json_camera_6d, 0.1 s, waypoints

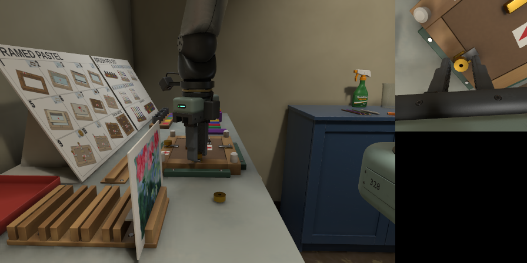R 0 45 551, 0 97 23, 52 -20 83, 30. Base. Camera 219, 0 -97 -23
{"arm": {"position": [0.000, 0.045, 0.551], "rotation": [-0.852, -0.121, 0.509, 0.523, -0.199, 0.829], "gripper": 0.030}, "base": [0.000, 0.000, 0.000]}

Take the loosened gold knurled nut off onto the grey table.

{"arm": {"position": [0.000, 0.046, 0.552], "rotation": [-0.815, -0.133, 0.564, 0.580, -0.190, 0.792], "gripper": 0.001}, "base": [0.000, 0.001, 0.000]}
